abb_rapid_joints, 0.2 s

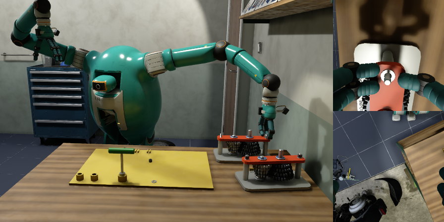R joints 107 72 -46 115 126 -115 -11, 315 -198 402, 0 0 -100, 0 100 0, 126, tips 0 -75 146, 12 74 147, -12 74 147. L joints 102 128 -137 65 -57 64 -32, 83 788 92, 0 1 -100, 91 42 1, 20, tips 0 19 130, 12 -18 131, -12 -18 130. Torso joints 480. Base. Camera 1348 933 507, -87 -42 -24, -44 90 1
T_ROB_R: MoveAbsJ [106.7,71.8,-46.2,114.6,126.0,-114.9,-10.7], vmax, fine, tool0;
T_ROB_R: g_MoveTo 126.1;
T_ROB_R: Set_thumb [0.0,-74.9,145.6];
T_ROB_R: Set_index [11.5,73.6,146.7];
T_ROB_R: Set_middle [-11.5,73.6,146.7];
T_ROB_L: MoveAbsJ [101.7,127.8,-136.9,64.7,-57.0,63.9,-31.9], vmax, fine, tool0;
T_ROB_L: g_MoveTo 20.2;
T_ROB_L: Set_thumb [0.0,19.5,129.8];
T_ROB_L: Set_index [11.5,-17.9,130.6];
T_ROB_L: Set_middle [-11.5,-17.6,130.3];
Set_torso [479.9];
Set_base [0.0,0.0,0.0];

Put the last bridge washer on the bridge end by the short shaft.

T_ROB_R: MoveAbsJ [106.6,71.9,-46.2,114.7,126.0,-114.9,-10.8], vmax, fine, tool0;
T_ROB_L: MoveAbsJ [99.5,128.7,-132.6,65.4,-58.3,65.9,-31.3], vmax, fine, tool0;
T_ROB_L: g_MoveTo 19.9;
T_ROB_L: Set_thumb [0.0,19.4,129.9];
T_ROB_L: Set_index [11.5,-17.7,130.5];
T_ROB_L: Set_middle [-11.5,-17.8,130.2];
Set_base [-0.1,0.2,0.0];
